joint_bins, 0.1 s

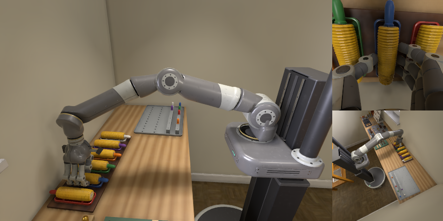R joints 3 68 24 49 -43 78 -92, 798 103 50, 0 5 -100, 7 100 5, 39, tips 0 -33 176, 30 29 178, 0 29 178, -30 29 178. Torso joints 810. Base. Camera 413 692 660, 4 -90 -43, -100 -4 1

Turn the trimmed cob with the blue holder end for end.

128 126 128 129 128 129 128 40 128 128 128 128 128 128 128 128 128 128 128 128 128 128 128 128
